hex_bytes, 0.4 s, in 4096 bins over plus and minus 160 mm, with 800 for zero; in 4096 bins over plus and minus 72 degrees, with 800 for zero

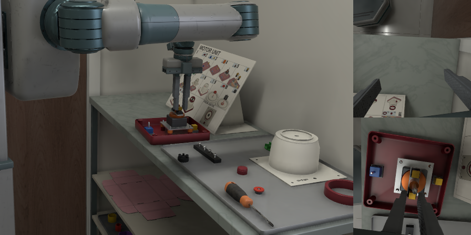R 37 442 1638, 0 100 0, 93 0 36, 22. L -189 286 1993, 0 100 0, -59 0 81, 128. Base. Camera 554, 2 28 96, 100 -5 0

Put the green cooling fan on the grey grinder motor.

7E9812731800800800D48800800800800800800000800800800
